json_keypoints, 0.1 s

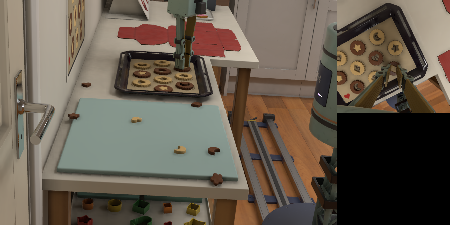R 564 -158 834, 0 0 -100, -58 -82 0, 23. Camera 685 1638 1399, -4 -92 -39, -100 2 7
{"arm": {"points": [564.3, -157.4, 953.8, 576.5, -140.2, 833.7, 551.4, -175.5, 833.9]}}

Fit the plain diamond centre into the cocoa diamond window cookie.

{"arm": {"points": [564.2, -157.4, 954.0, 579.8, -135.4, 833.9, 547.9, -180.3, 834.1]}}
